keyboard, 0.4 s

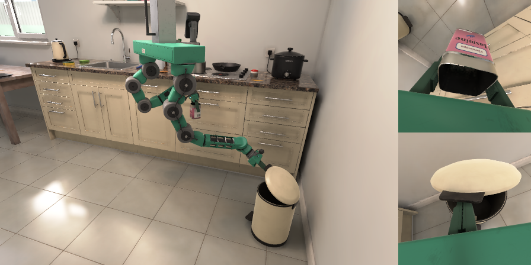R 457 806 1195, 71 59 -37, -46 0 -89, 0. L -8 576 1705, 24 97 10, -37 0 93, 73. Base. Camera 1271, 1 41 91, 100 -2 0

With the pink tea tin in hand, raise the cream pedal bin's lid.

R> d43 r58 s42 L> x11
